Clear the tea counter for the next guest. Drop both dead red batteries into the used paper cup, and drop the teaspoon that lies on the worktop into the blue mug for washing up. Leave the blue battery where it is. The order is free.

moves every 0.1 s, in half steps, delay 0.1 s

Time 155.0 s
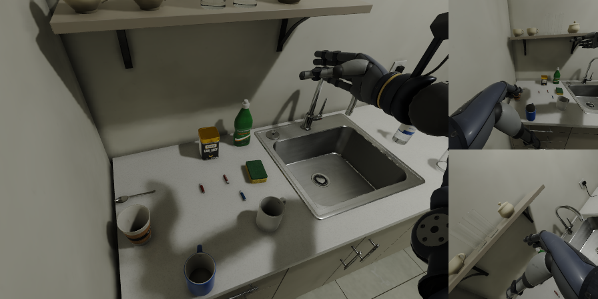C543 R546549367414518547549504587096t515488623i521606624m504606625r487607622l472604602e641559360 L512581247531577556565525428096t515512623i521394624m504394625r487393622l472396602e524562124

hold
R500506500 L500506500
R500518500e500518500 L500518500e500518500
R500536500e500536500 L500534500e500536500
R500548500e500546500 L500548500e500546500
R500552500e499548502 L500552500e498546499
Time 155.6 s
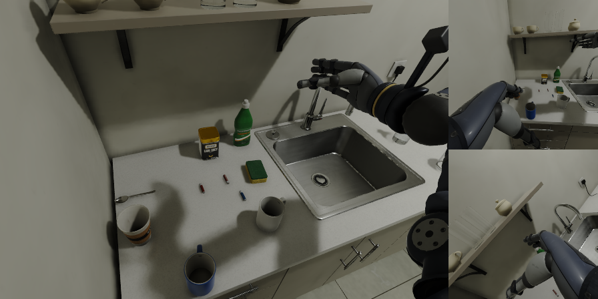C543 R546556367414518547549504587096t515488623i521606624m504606625r487607622l472604602e640566361 L512588247531577556565525429096t515512623i521394624m504394625r487393622l472396602e524568123

R500546500e499544502 L500548500e500544500
R500540500e500540500 L500540500e500542500
R500528500e500534496 L500528500e502538501
R500512500e500520496 L500514500
hold
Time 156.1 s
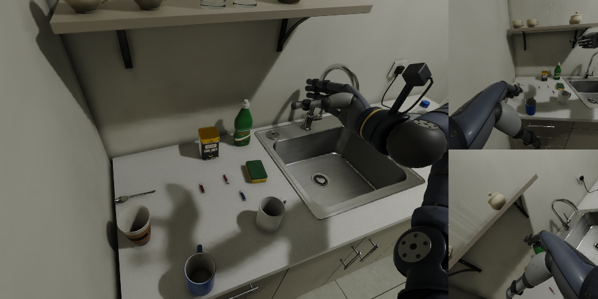C543 R546565367414518547549505587096t515488623i521606624m504606625r487607622l472604602e640575360 L512598247531577556565525428096t515512623i521394624m504394625r487393622l472396602e524579124

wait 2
R500502500
L500500500
Ri499500500m500493500r500499500
Ri497500500m500467494r500480501l501492504
Ri495500500m501445473r501448487l503463506
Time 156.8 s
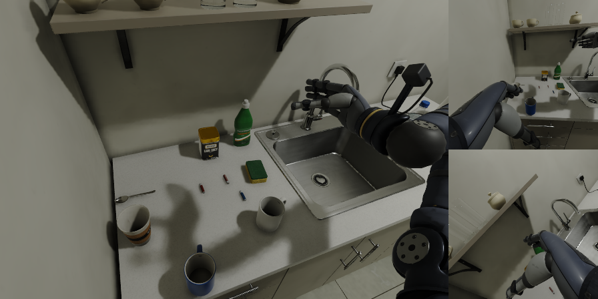C543 R546565367414518547549504587096t515488623i520606624m504601625r487605622l472604602e640575360 L512597247531577556565525428096t515512623i521394624m504394625r487393622l472396602e524578124

Ri495500500m502450457r502438457l507439486
Rm502473461r502460447l506448460
Rr502487462l504475456
Rm500498493r501499488l500497475
Rm500500495r500500498l501500492
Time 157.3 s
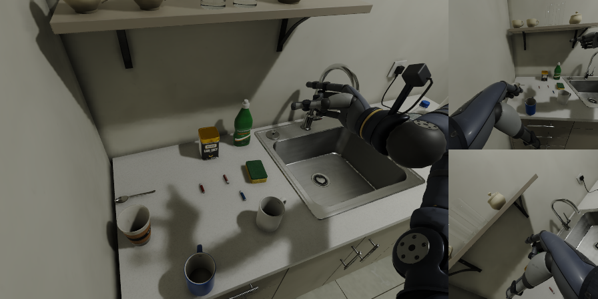C543 R546565367414518547549505587072t515488623i515605624m506544579r490540569l479538567e640575360 L512597247531577556565525429096t515512623i521394624m504394625r487393622l472396602e524578124

Rr500500498l501500498
Rt500504501i500491502r500500497l500500496
R489500503493496503500t500512502i500483499
R476500509484490507500i500484497
R456506518472482511500t500511499i500488489
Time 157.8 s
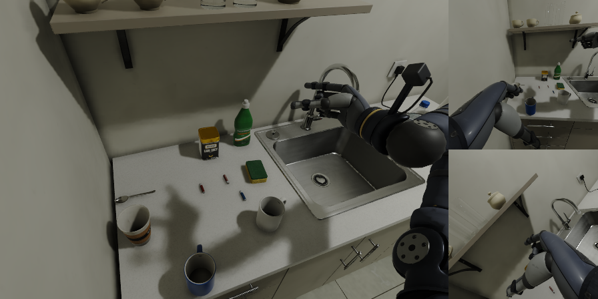C543 R544565367413518545547508588057t515496625i515591624m506544575r490540567l479539560e640576361 L512597247531577556565525429096t515512623i521394624m504394625r487393622l472396602e524578124

R440514522460474516500t500509494i501488484
R429522525452466522500t500510489i501489487
R425530525447462527500t500512484i501490494
R427536524445462530500t501512487i501491499
R431538522444462532500t501512492i501495500
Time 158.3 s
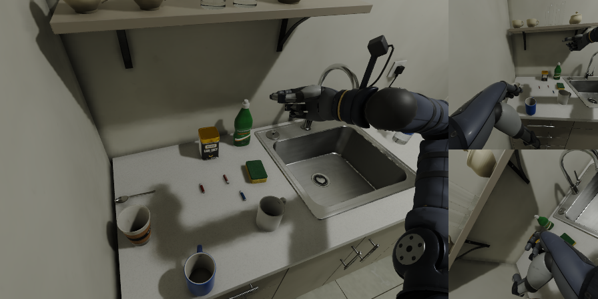C543 R526571372402513512517551585029t516514611i516573608m506544575r490540567l478539560e635590369 L512597247531577556565525429096t515512623i521394624m504394625r487393622l472396602e524578124

R436540518445462534500t501509497i501495500
R441540514445464537500t500503499
R445540514444468539500t500501500i500498500
R448540513441470540500t500501500
R454538515441474540500t501504500
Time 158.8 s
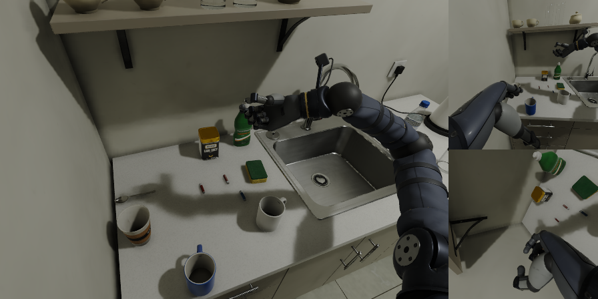C543 R510580375404477482471584546017t517523606i517567608m506544575r490540567l478539560e630612374 L512597247531577556565525429096t515512623i521394624m504394625r487393622l472396602e524578124

R458536517440478541500t500501500i500498499r500500499
R463536520439482540500t500505498i501494497m500500498r500501498l500500498
R467538524437486539500t500501500i500499500m500500499r500501500l501500500
R468540525435492535500i499502501m500500501
R469542528434494533500i499503501m500500501r500500501l500500501
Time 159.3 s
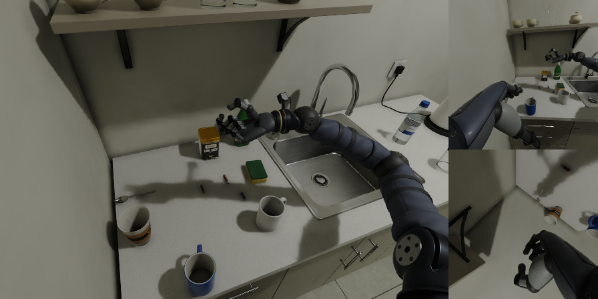C543 R501588381423436493437577489011t517528606i518564607m506544573r490541566l479539559e623635372 L512597247531577556565525429096t515512623i521394624m504394625r487393622l472396602e524578124

R473542530433498530500
R476546532432502527500
R477550535433506523500
R478556536431508517500
R478560533429508514500
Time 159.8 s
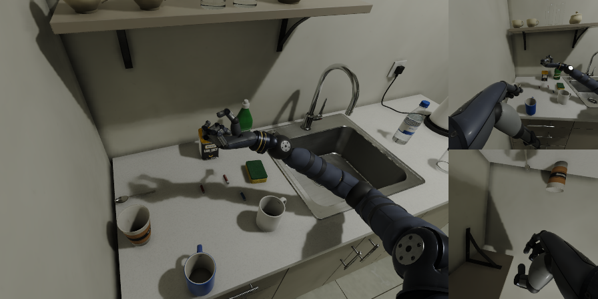C543 R494600392441429539421539453013t517527606i517566607m506544574r490540566l478539560e613654365 L512597247531577556565525429096t515512623i521394624m504394625r487393622l472396602e524578124

R479564532431510510500
R482568531432512504500e502450527
R484572527432514497500e498450527
R484578523432514492500e491456523
R484582516434512489500
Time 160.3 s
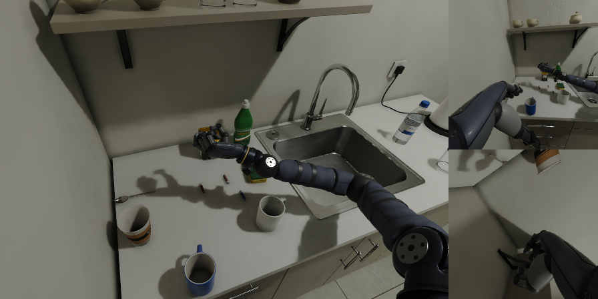C543 R489620401451466580414502449013t517527606i517566607m506544574r490540566l478539560e612644371 L512597247531577556565525429096t515512623i521394624m504394625r487393622l472396602e524578124

R486582508435510484500
R486584501435510480500
R490582494437508476500
R491582488436506474500
R495580481439506470500
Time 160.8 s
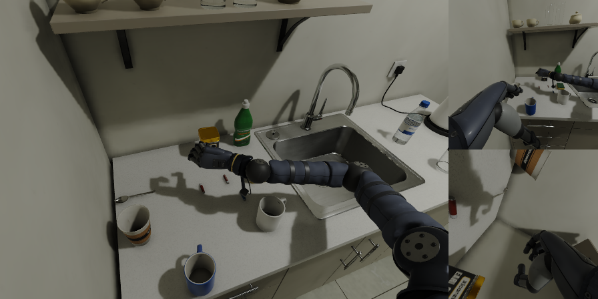C543 R486645403459525588409491460013t517527606i517566607m506544574r490540566l478539560e606637374 L512597247531577556565525429096t515512623i521394624m504394625r487393622l472396602e524578124

R498576473442504468500
R500566469448500469500
R500552472457498474500
R502536478469498482500
R502522485479500488500
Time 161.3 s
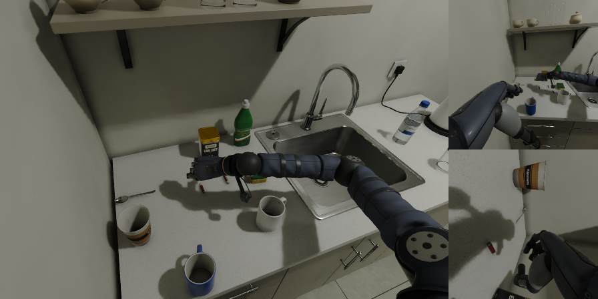C543 R486664395474570566407498465013t517527606i517566607m506544574r490540566l478539560e599634375 L512597247531577556565525429096t515512623i521394624m504394625r487393622l472396602e524578124

R502510492490500494500
hold
hold
hold
R501508503
R501520503
